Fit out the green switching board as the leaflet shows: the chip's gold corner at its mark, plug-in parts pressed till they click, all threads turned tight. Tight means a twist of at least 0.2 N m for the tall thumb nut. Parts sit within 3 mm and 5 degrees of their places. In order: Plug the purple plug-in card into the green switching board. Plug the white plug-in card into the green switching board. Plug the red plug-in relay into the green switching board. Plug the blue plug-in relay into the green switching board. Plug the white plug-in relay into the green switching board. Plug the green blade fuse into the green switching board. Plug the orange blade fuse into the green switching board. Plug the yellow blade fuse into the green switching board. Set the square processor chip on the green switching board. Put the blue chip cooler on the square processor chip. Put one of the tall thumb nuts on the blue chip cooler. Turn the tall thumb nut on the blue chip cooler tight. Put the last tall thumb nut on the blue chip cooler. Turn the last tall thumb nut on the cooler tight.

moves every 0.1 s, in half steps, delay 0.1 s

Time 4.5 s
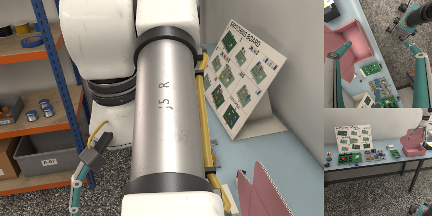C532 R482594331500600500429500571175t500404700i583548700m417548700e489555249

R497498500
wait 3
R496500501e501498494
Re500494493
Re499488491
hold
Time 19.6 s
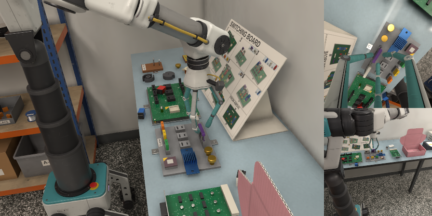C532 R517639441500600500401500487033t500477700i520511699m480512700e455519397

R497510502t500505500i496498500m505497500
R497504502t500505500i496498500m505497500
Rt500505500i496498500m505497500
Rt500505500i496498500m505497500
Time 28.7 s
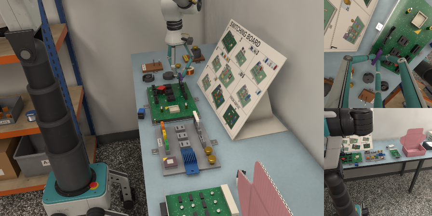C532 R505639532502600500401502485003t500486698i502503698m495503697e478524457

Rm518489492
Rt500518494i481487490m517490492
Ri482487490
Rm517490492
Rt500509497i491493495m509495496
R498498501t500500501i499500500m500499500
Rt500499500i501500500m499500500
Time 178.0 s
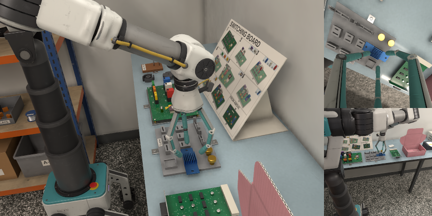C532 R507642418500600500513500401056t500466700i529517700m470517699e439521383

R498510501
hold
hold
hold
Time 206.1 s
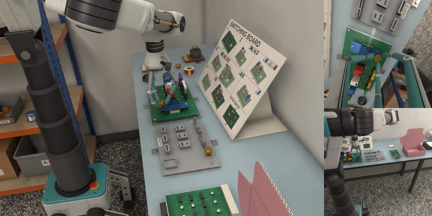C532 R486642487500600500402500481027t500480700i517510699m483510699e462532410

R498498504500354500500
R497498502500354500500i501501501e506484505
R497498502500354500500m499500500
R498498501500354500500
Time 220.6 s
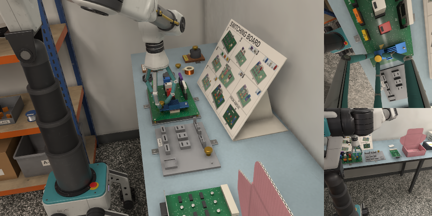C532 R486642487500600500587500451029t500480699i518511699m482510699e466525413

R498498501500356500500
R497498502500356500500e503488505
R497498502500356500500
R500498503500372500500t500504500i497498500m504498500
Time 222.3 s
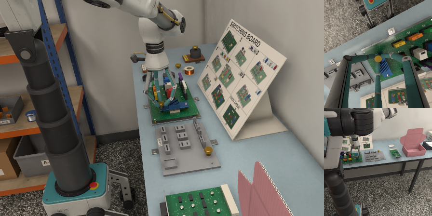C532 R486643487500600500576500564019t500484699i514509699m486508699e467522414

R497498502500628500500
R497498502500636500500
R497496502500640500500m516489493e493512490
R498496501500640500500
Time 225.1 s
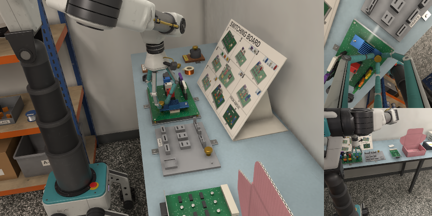C532 R486643487500600500406500467026t500481699i517510699m483509700e463532410

R497498502499360498500m499501500e506484505
R500498503499360498500
R498496501500360500500
R498498501500362500500t500499500i501501500
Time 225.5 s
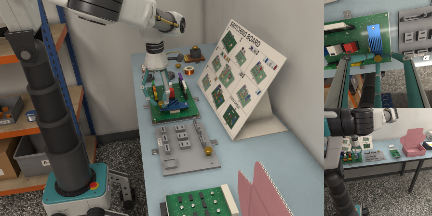C532 R486643487500600500458500409027t500480699i517510699m482510700e464529411

R498498501500362500500e505486504
R497498502500366500500t500502500i498499500m503499499
R497498502500386500500t500504500i496498500m505498499
R497498502500416500500m505498500
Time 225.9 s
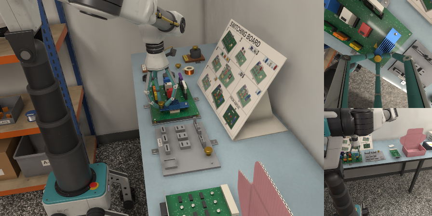C532 R486643487500600500542500409025t500481699i516510699m484509699e465526412

R498498501500450500500t500499500i500499500m504498500
Rt500504499i495495498m505497498
Rt500509497i488491495m511495495
Rm511495495
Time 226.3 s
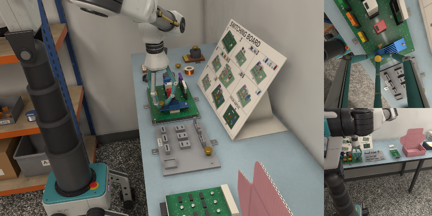C532 R486643487500600500566500425022t500482699i515510700m486507700e465526413

Ri489493496
Ri489492496m512495496
R497496502500508500500t500514496i482488493m519491493
R497496502500526500500t500519493i476484489m525487489
R497496502500540500500t500520493i475484489m526487489e498500497
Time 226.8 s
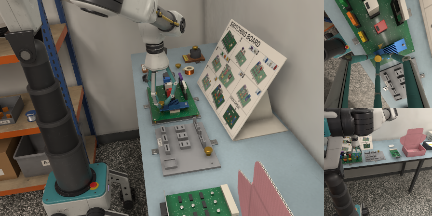C532 R486643487500600500566500425020t500483699i514509699m486507699e465526413

R498496504500550500500i474483488
R500496503500554500500t500520492i472483487m525485488
R500496503500556500500t500521492i470484486m525484488
R500496503500556500500t500523491i467483484m528481486
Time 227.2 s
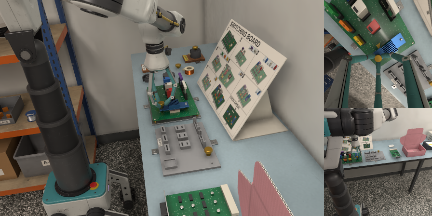C532 R486643487500600500545500411019t500484698i515508699m488508698e465526412

R500496503500556500500t500524490i465482483m529480484
R500496503499548498500m529480485
R500496503499538498500m529479485
R498498501500498500500t500524491i465483483
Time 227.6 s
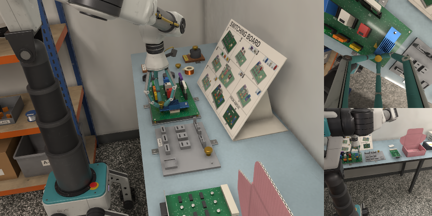C532 R485643487500600500516500401018t500485698i515508699m488509698e465528412

hold
hold
hold
hold
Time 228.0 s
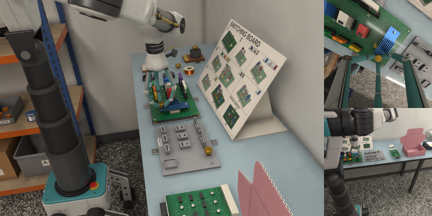C532 R485643487500600500517500401018t500485698i514509699m488508698e464528412

R498498501500510500500
R498498501500522500500t500525490i463482482m530478484
R498498501500530500500
R498498501500534500500
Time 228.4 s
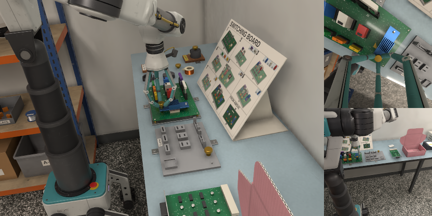C532 R485643487500600500513500401018t500485698i514508699m488508698e464528412

R498498501500534500500i462484482m529477484
R498498501500536500500
R498498501500536500500
R497498502500534500500
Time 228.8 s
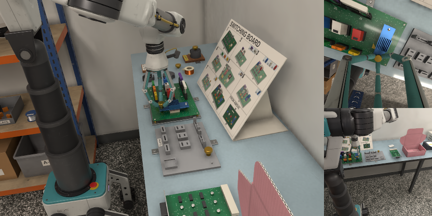C532 R486643487500600500494500400018t500485698i512510699m487506698e464529411

R496498501500534500500i467480482m533481483
R496498501500532500500
R496498501500524500500
hold
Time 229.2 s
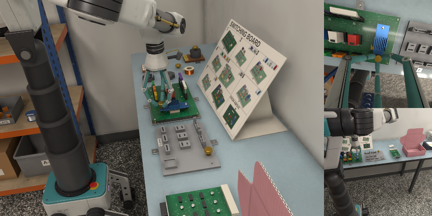C532 R486643487500600500475500403018t500484698i512510699m486506698e464530411

hold
hold
hold
R497496502500512500500i466480482m533482483e500498500
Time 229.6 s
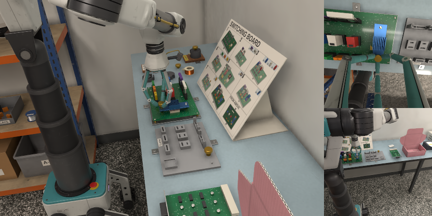C532 R486643487500600500469500405018t500484698i512510699m487506698e463530411

R497496502500524500500
R497498502500532500500
R497498502500536500500
R498498501500536500500
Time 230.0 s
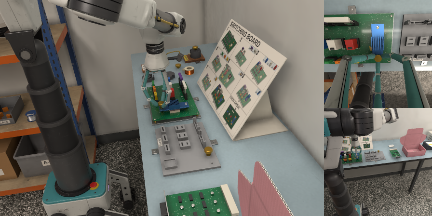C532 R486643487499600500455500411018t500484698i514509699m488507698e463530411

R498498501500536500500m531480484
R498496501500526500500
hold
Ri463483482m530479484
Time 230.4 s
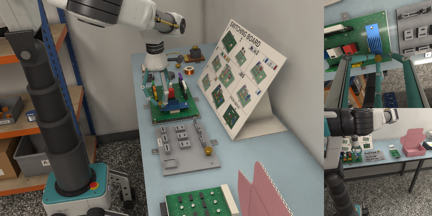C532 R485643487499600500442500419018t500484698i514508699m488507698e463531410

hold
hold
R498498501499512498500
R498498501499522498500
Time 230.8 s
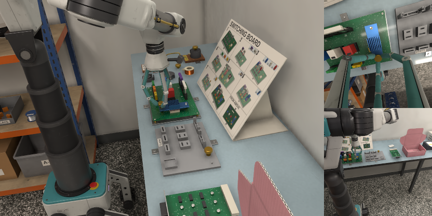C532 R486643487499600500441500420018t500484698i514509699m488507698e463531411

R498498501500530500500
R498496501500534500500
R497498500500536500500
R497498500500534500500e498500497
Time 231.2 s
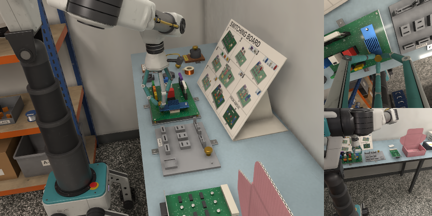C532 R486643487500600500429500429018t500484698i514508699m488508698e463531410

R497498500500524500500i463484481m529478484
hold
hold
hold
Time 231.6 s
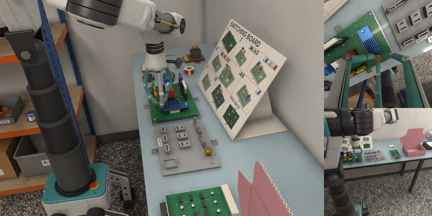C532 R486643487500600500421500439018t500484698i514508699m488508698e463531410

Ri462485481m528477484
hold
R497496500500506500500
R497496500500514500500
R497498500500516500500i461486481m528476484
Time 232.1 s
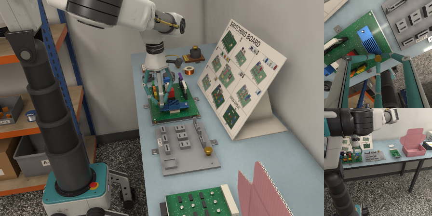C532 R486643487500600500420500440018t500484698i514508699m488508698e463531410

hold
hold
hold
hold
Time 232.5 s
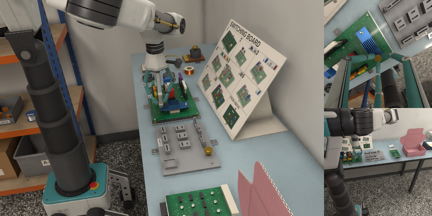C532 R486643487500600501417500444018t500484698i514508699m488508698e463532410

R497496500500494500500t500513496i479493493m514487494
R497496500500486500500t500499500i500500501m500500501
R497496500500480500500i501500500m499500500
R497496500500480500500t500499500i501501500m499501500
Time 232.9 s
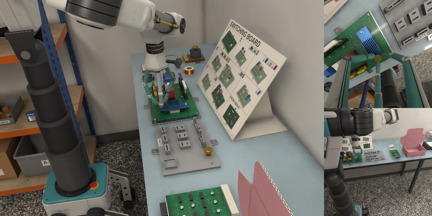C532 R486643487500600501419500441021t500482698i515509700m487508699e463531410

R498498501500484500500m500500499
R497494502t500501499m501500499
R497482502t500498499i503502499m498502499
R498468501t500497499
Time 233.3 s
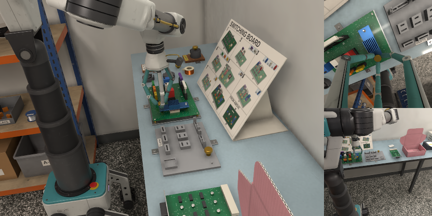C532 R485642487499600501425500434024t500481698i516509699m485509699e463531410

R503460493499496498500i502501500
R510462483499490498500t500499501i502501501m497501501
R519470465500478500500t500499502m497501501
R531478447500466500500m497501501
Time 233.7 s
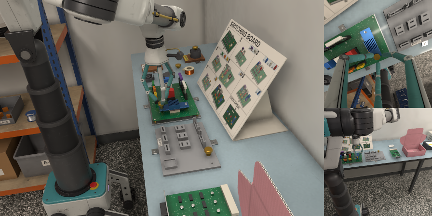C532 R487636484500600500428500430031t500478699i520511699m482511699e461528407

R542486427500452500500t500499501
R550492414500440500500t500499500i501500500e469480456
R554496406500426500500
R556498402499416498500
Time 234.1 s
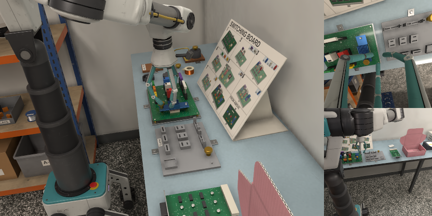C532 R494635473499600501448500414034t500477699i520511700m480512699e458526402

R556498402499410498500
R556498402499408498500
R556498402500408500500m499500500
R558498401500406500500
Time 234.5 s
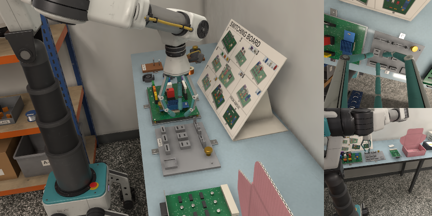C532 R505635454500600500503500400034t500476699i520512700m480511699e452523394

R558498401500408500500
R556498402499410498500
R555502403499420498500
R550506411499430498500
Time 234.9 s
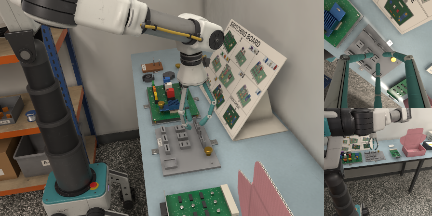C532 R513635440499600500546500411034t500476699i520512700m479512699e449524392

R542516424499444498500e497510500
R532524444500458500500e506514508
R519530465500472500500
R510530483
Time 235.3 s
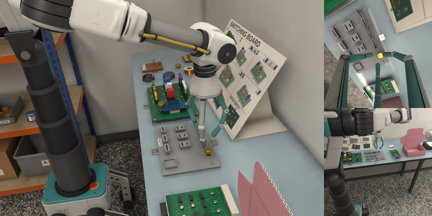C532 R521639427499600500572501430034t500476699i520512700m479512699e449526392

R501526494499492498500
R497518500
hold
R498502504
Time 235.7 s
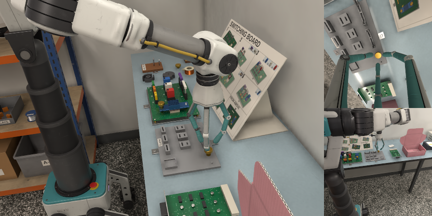C532 R521643426500600500574500433034t500476699i520512700m479512699e450527393

hold
hold
hold
R498504501
R498510501
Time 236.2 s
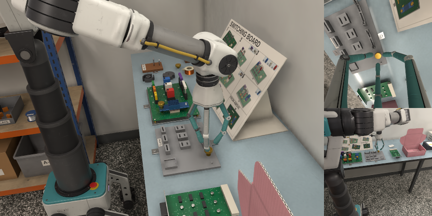C532 R521643426500600500574500433034t500476699i520512700m479512699e450528393

R497516502
R497520502
R497520502
R498518501t500502500i497499500m502499500
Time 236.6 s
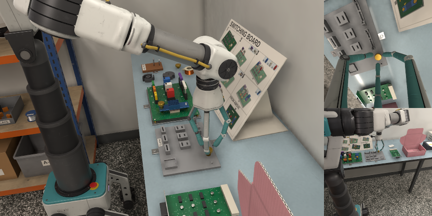C532 R521647426500600500574500433034t500476699i520512700m479512699e450529394

R498512501t500504500i495498500m504498500
R497508502t500504500m504498500
Rt500504500i496497500m504498500
R497500502t500504500i496497500m504498500
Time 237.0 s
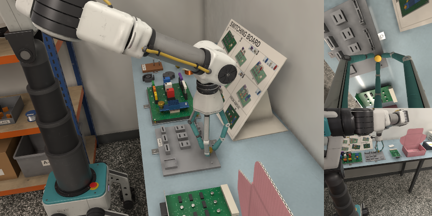C532 R521649426500600500574500433025t500481699i516510700m483510699e451531395

Rt500504500i496497500m504498500
Rt500501500i498499499m502499499
Rt500505498i492495497m508496497
Rt500510497i486492495m513492495
Rt500512496i484491494m516491494
hold
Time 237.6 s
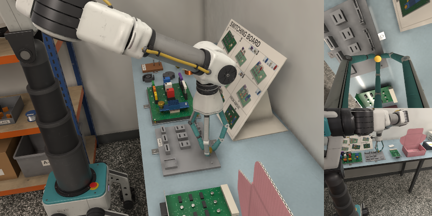C532 R521649426500600500574500433020t500483699i513508699m485508699e451531395

hold
R498482501
R498466501
R498450504502496499500
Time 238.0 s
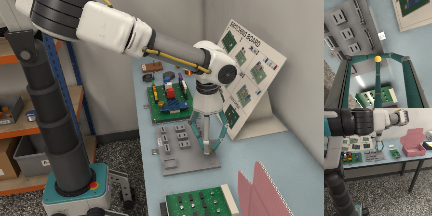C532 R521648426500600500574500433020t500484699i513508699m485509699e450530394

R495442511502490499500
R494438526500480500500
R489440547500468500500
R485448569500452500500
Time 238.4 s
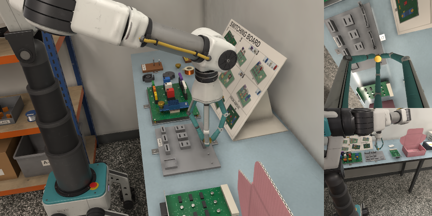C532 R521640428500600500579500438020t500484699i513508699m485509699e449527392

R480460587500440500500
R478472601500426500500e527488525
R475482608498418501500
R476490612498412501500
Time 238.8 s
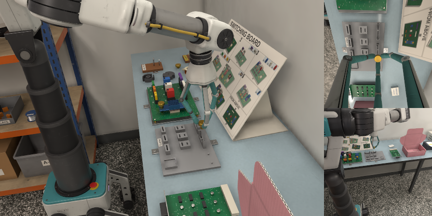C532 R518634442500600500595500469020t500484699i513508699m485509699e451524394

R476494612500410500500
R475496610500410500500
R475496610500410500500
R475496610500412500500
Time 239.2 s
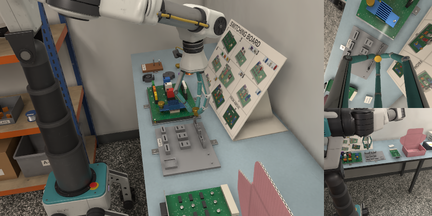C532 R515633460500600500598500520020t500484699i513508699m485509699e457524401

R475498610501414502500
R475498608500422500500e542486564
R481500581500444500500e538472559
R489498547e524468534
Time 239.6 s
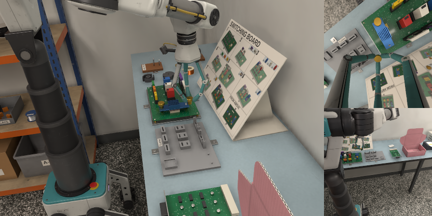C532 R511633478500600500578500563020t500484699i513508699m485509699e464524410

R494498519
hold
hold
hold
